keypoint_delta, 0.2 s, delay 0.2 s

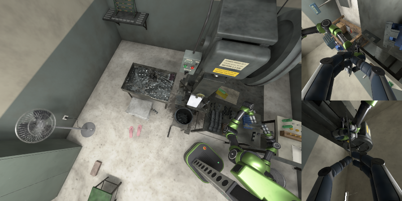R 1135 1233 109, -53 -49 69, -40 -57 -71, 0, tips 0 -8 145, 12 8 146, -12 8 147. L 1060 1249 149, 32 35 -88, 53 71 47, 0, tips 0 6 144, 12 -7 146, -12 -6 146. Base. Camera 2167, -8 94 33, 100 9 0

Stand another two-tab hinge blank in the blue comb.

R510511473522527528510501512t500492500i500507500m500508500 L510494513498529515500531511t500484491i500516492m500514493 B500500500
